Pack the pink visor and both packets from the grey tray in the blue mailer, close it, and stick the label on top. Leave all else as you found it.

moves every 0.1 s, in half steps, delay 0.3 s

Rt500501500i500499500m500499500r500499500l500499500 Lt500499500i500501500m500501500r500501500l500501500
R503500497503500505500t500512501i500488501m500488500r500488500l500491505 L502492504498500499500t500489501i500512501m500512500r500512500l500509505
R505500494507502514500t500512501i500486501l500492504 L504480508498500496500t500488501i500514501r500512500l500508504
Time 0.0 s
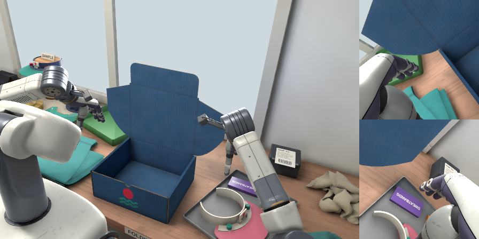C529 R551640433500600500544500590096t515488623i521606624m504606625r487607622l472604602e569637348 L429630462500600500456500410096t515512623i521394624m504394625r487393622l472396602e341614447

R512500489511504528500t500514501i500487500m500488500r500489500 L507460516496500492500t500486501i500513500m500512500r500512500
R517500486516506540500t500513500i500488500m500488500r500488500l501489503 L511442525496500489500t500487500i500512500m500512500r500512500l501511503
R523502483521508552500t500513500i500488500m500488500r500488500l500487502 L516426534496498486500t500488500i500512500m500512500r500512500l500513502
R524504481522510561500t500512500i500488500m500488500r500489500l500488501 L519420540495498485500t500488500i500512500m500512500r500512500l500512501
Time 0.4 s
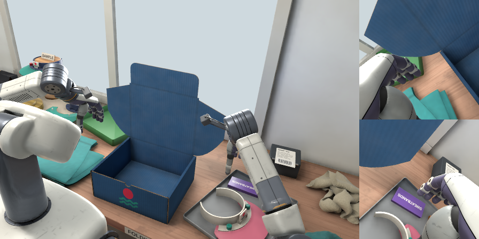C529 R551640432492600504545500589077t515501624i521591625m504594625r488594622l472594607e569639345 L430627464502600499456500410077t515499624i521409625m504406625r488406622l472406607e342613447

R524502481522510566500t500511500i500488500m500488500r500488500l499493499 L523418544493498484500t500489500i500512500m500512500r500512500
R521500484521512568500t500509500i500495500m500489500r500489500l499493499 L526418546493498484500t500490500i500512500m500512500r500512500l500508499
R519498487520516569500t500502500i500495500m500495500r500495500l500497500 L532420546494498482500t500491500i500507500m500512500r500512500l500509499e539468510
R516496490520518567500t500502500m500497500r500496500l500496500 L538424545494498482500t500491500i500505500m500505500r500505500l500509500e543466508
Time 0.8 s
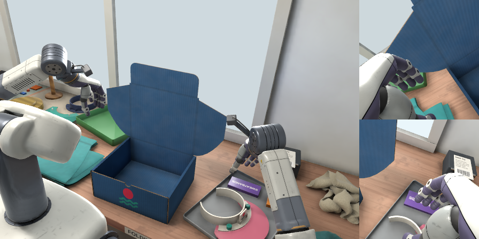C529 R554640429457588518549506587045t515517625i521575625m504578625r488579622l473579610e571644332 L434612471512599495457501410046t515484625i521425625m504422625r488422622l473421610e347610449

R515492492520518567500t500503500r500498500 L545428543494498482500t500497500i500503500m500504500r500504500
R514490496518520568500t501513498i500493499m500496499 L550430543494498482500t500499500i500501500m500501500
R513490500517522567500t500505499i500497499m500498499 L560436538494498482500t500494498i500504499m500504499
R510490503515524565500t500498500i500502500m499500500 L568440531493498481500t500498500i500501500m500501500
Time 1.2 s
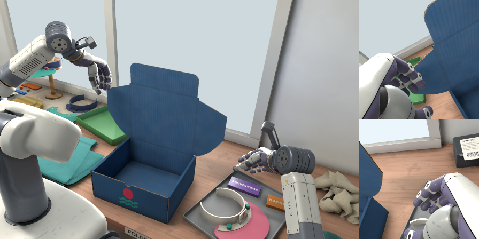C529 R556637428426558535553518583035t515521625i521571625m504572625r488572622l472574609e570649320 L441597479524597491458501409026t515474625i521433625m504432625r488432622l473431609e355603451

R508490506514526567500m500501501 L574446521493498481500t500493498i500504499m500502499
R508492509512526566500 L579450512493498481500t501489497i500506498m500503499
R507496514511526567500 L582454502494498482500t500502500i500498500m500499500
R505498512510524569500 L586456492494498482500t500506502
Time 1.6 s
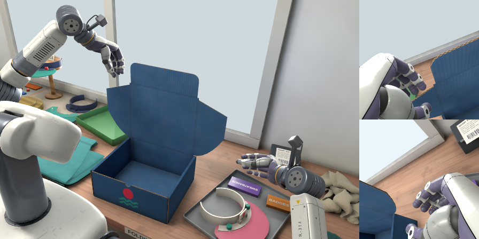C529 R558634429416517551554534577031t515524624i521570625m504570625r488571622l472573609e568652311 L454585485535593486459502409020t515471624i521436625m504435625r488433622l473432609e368598452

R505500512510524569500 L585460480494498482500m500498501e555476494
R504502511508524567500 L584464472494498482500e552476492
R502502510507524566500 L577468468494498482500
R501506508505524568500 L570472467495498485500
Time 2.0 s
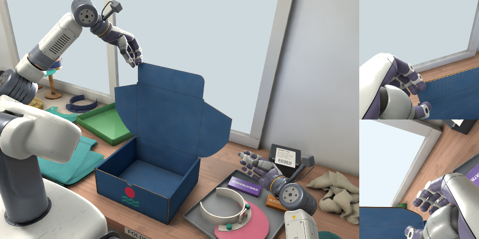C529 R559631432427477564547552571033t515523624i521571625m504571626r488571622l472573609e566656306 L471576484546587483460503408022t515472624i521434625m504434625r488434622l473432609e381593452

R502506507507522569500 L557476473495498488500
R500506506507520569500 L542484478496498492500
R500506503506520570500 L524490487498500493500
R500506500504520569500 L510496495
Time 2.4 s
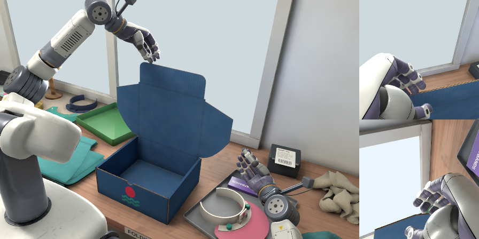C529 R561631434455447572531567568033t515523624i521571625m504571626r488571622l472573609e565655302 L484571478554582480461503408023t515472624i521434625m504434625r488434622l473432609e390590451

R501506498504520569500
R504506495503520568500
R505508494501520569500
R504510493497520568500
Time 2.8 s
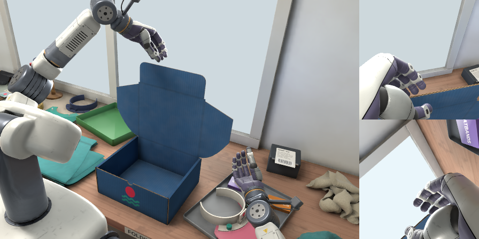C529 R562632434493432573507573568033t515523624i521571625m504571626r488571622l472573609e567646301 L488569477557580479462503408023t515472624i521434625m504434625r488434622l473432609e392590450

R501512493494518569500
R501514493493518567500
R501516490490518570500
R501520490486518569500
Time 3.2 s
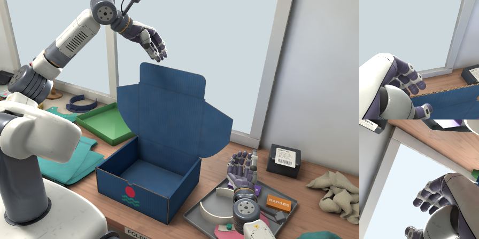C529 R565634433533439572483571568033t515523624i521571625m504571626r488571622l472573609e568644303 L488569477557580479461503408023t515472624i521434625m504434625r488434622l473432609e392590450

R496520489480516570500
R495522488476514566500
R492522485473512566500
R492524485470510566500
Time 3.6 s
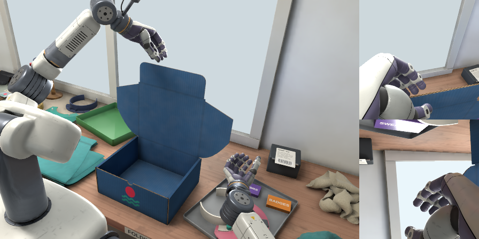C529 R566638431563468570459564565033t515523624i521571625m504571626r488571622l472573609e568643305 L488569477557580479462503408023t515472624i521434625m504434625r488434622l473432609e392590450

R491522482467510567500
R488520480464508564500
R487518478463506563500
R488518477463506563500
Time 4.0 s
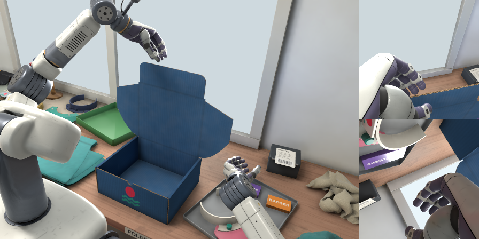C529 R565644428573512567438554558033t515523624i521571625m504571626r488571622l472573609e569641308 L488569477557580479462503408023t515472624i521434625m504434625r488434622l473432609e392590450

R490520478461506561500
R491520477459506560500
R493520478458504559500
R497524476456506557500
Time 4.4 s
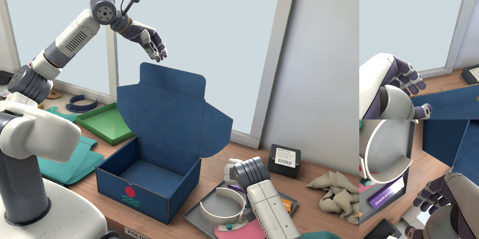C529 R562650423562555556422538549033t515523624i521571625m504571626r488571622l472573609e570641314 L488569477557580479462503408023t515472624i521434625m504434625r488434622l473432609e392590450

R498530477454506558500
R499534476452506556500
R501536477454506551500
R501536480458506543500
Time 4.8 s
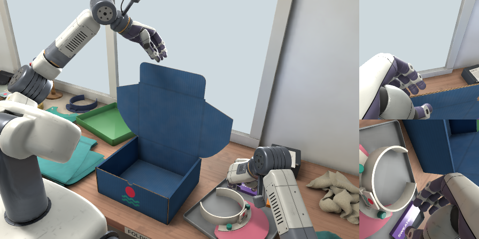C529 R560655418535587533412519544033t515523624i521571625m504571626r488571622l472573609e571642322 L488569477557580479462503408023t515472624i521434625m504434625r488434622l473432609e392590450

R500530484467506535500
R499524489477504527500
R501514493487502515500
hold
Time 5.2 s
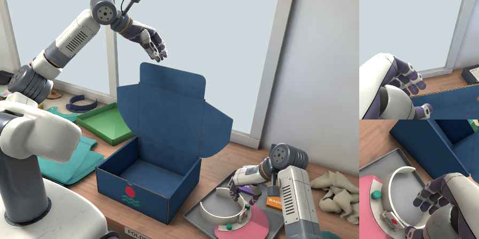C529 R559662413507600506410504544033t515523624i521571625m504571626r488571622l472573609e571645329 L488569477557580479462503408023t515472624i521434625m504434625r488434622l473432609e392590450

R501500498497500500500
hold
R500500500
R500504500
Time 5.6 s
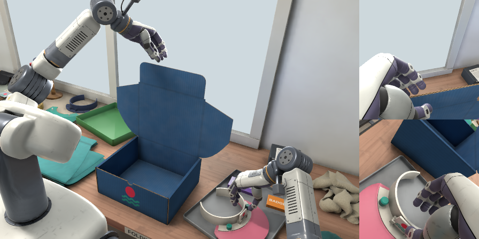C529 R559664411500600500410500544033t515523624i521571625m504571626r488571622l472573609e571646330 L488569477557580479461503408023t515472624i521434625m504434625r488434622l473432609e392590450

R500516500
R502528501500502500500
R502538501
R500542500
R500540500
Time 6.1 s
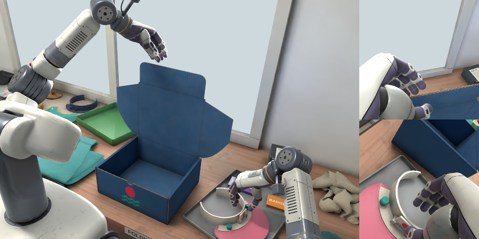C529 R559666411500600500410500544033t515523624i521571625m504571626r488571622l472573609e570647330 L488569477557580479461503408023t515472624i521434625m504434625r488434622l473432609e392590450

R500536500
R500522500
R500510500
hold
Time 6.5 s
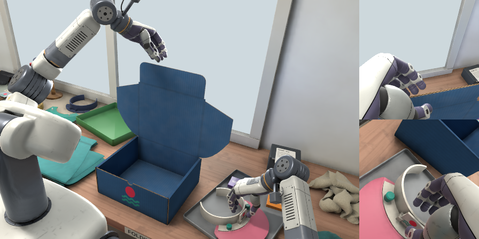C529 R559673412500600500411500545033t515523624i521571625m504571626r488571622l472573609e570649328 L488569477557580479461503408023t515472624i521434625m504434625r488434622l473432609e392590450

hold
Rt500505500i500496500m500494499r500495500l500495500
hold
Ri500496500m500495500r500494500l500495500
Rt500504500i500496500m500496500r500494500l500495500
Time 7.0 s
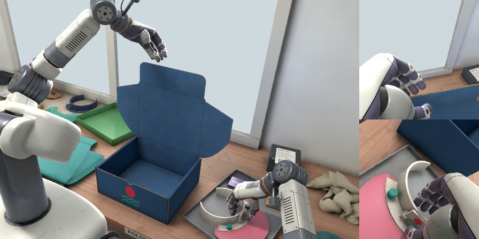C529 R559675412500600500411500545031t515524624i521570625m504569625r488570622l472572609e570649328 L488569477557580479461503408023t515472624i521434625m504434625r488434622l473432609e392590450

Ri500496500m500496500r500494500l500495500
Rt500504500i500495500m500495500r500494500l500494500
Rt500504500i500495500m500495500r500494500l500494500
Rt500504500i500495500m500495500r500494500l500494500
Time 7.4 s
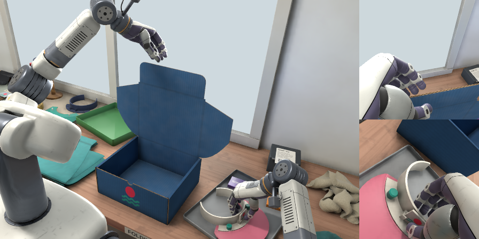C529 R559675412500600500411500545019t515530624i521564625m504562625r488562622l472565609e570649328 L488569477557580479461503408023t515472624i521434625m504434625r488434622l473432609e392590450

Rt500504500i500495500m500495500r500494500l500494500
Rt499499500i500500499m500495500r500494500l500494500
Ri500501500m500495500
Rt500505499i500497500m500500499r500499499
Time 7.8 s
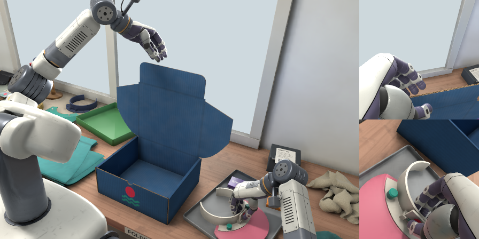C529 R559675412500600500411500545010t516533625i521560626m504556625r488555622l472557609e570649328 L488569477557580479461503408023t515472624i521434625m504434625r488434622l473432609e392590450

Rt501511498i500494499m500500499r500499499
Rt501515496i500491498m500499499r500498499
R500496500t500511497i499493498
R500478500m500497499
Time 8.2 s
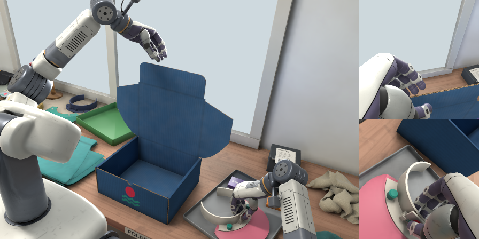C529 R559675412500600500411500545009t515533625i521559626m504554625r487553622l472553609e570649328 L488569477557580479461503408023t515472624i521434625m504434625r488434622l473432609e392590450

R499454502r501496499
R495424503500496500500i500493497r501497499e504472520
R485406505500494500500t500511496i500492497e504468532
R468394510500492500500t500513496r500498499
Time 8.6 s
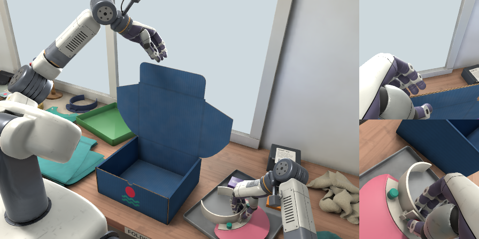C529 R559671412500600500411500545008t516534625i520559626m504554625r487552622l472553609e570648329 L488569477557580479461503408023t515472624i521434625m504434625r488434622l473432609e392590450

R449396517500492500500t500515495i500492497
R425406523500490500500
R407422529500490500500
R393442533500492500500
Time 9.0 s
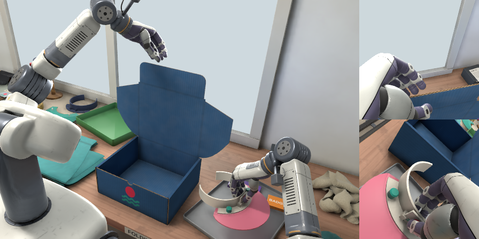C529 R554653413500600500409500541007t516534624i521558626m504553625r487552622l472553609e571643336 L488569477557580479462503408023t515472624i521434625m504434625r488434622l473432609e392590450

R388462536500492500500
R383478539502492501500e482488564
R382490544502492501500
R383500548499494502500
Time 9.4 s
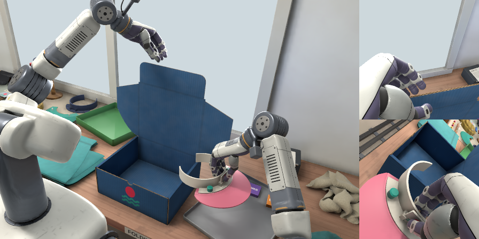C529 R535641419501600500407501536007t516534624i521559625m504553625r487552622l472553609e568639350 L488569477557580479461503408023t515472624i521434625m504434625r488434622l473432609e392590450

R385504555499494502500
R390506561502492501500
R395508565502492501500
R399508569502492501500
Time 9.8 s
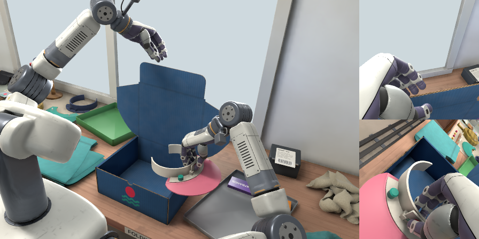C529 R512640428500600499405501531007t516534624i521558625m504553625r487552622l472553609e563638364 L488569477557580479461503408023t515472624i521434625m504434625r488434622l473432609e392590450

R409506570502492501500e445490574
R430504558502494501500e454488558
R452502541500496500500
R478502520500498500500
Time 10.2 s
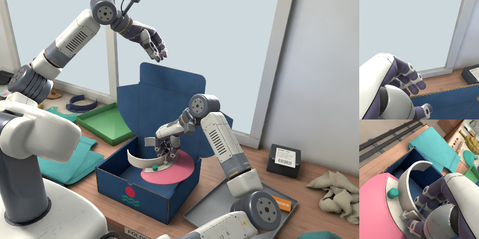C529 R493641441500600500403500526007t516534624i521558625m504553625r487552622l472553609e552637380 L488569477557580479461503408023t515472624i521434625m504434625r488434622l473432609e392590450

hold
hold
hold
R500502500502498501500
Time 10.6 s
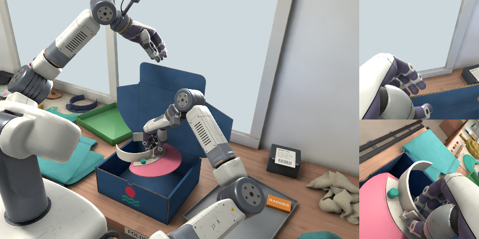C529 R487642447500600500403500524007t516534624i521558625m504553625r487552622l472553609e548635386 L488569477557580479461503408023t515472624i521434625m504434625r488434622l473432609e392590450

R500516506500492500500
R504536508500488500500
R504564508
R502584504500496500500
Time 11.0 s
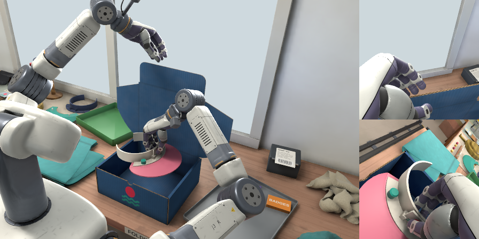C529 R487642447500600500402500522007t516534624i521558625m504553625r487552622l472553609e547636386 L488569477557580479461503408023t515472624i521434625m504434625r488434622l473432609e392590450

R500596500
R500596500t499514495i499491497r501497498
R500590500e507546480
R500580500e506538481
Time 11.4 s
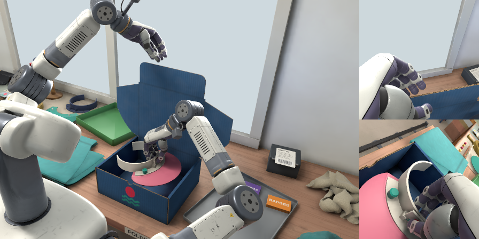C529 R487657448500600500402500518007t516534624i521558625m504553625r487552622l472553609e548644384 L488569477557580479461503408023t515472624i521434625m504434625r488434622l473432609e392590450

R500562500
R500544500
R500522500
hold
